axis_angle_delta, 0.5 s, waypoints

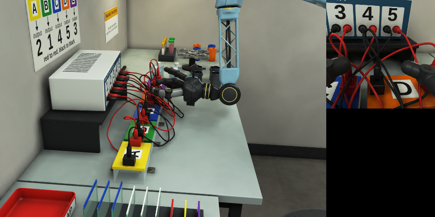R 767 130 118, 97 25 3, 25 -97 0, 73, tips 0 -56 167, 30 124 157, 0 41 169, -30 125 157. Base. Camera 214 1235 550, 39 -83 -39, -90 -44 2

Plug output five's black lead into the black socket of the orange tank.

position: -7.8 -2.9 6.9; rotation: -0.34 0.93 0.11 10.1; gripper: 6.1; thumb: 0.0 1.2 0.0; index: 0.0 0.0 0.0; middle: 0.0 0.0 0.0; ring: 0.0 0.0 0.0
base: 0.0 0.0 0.0
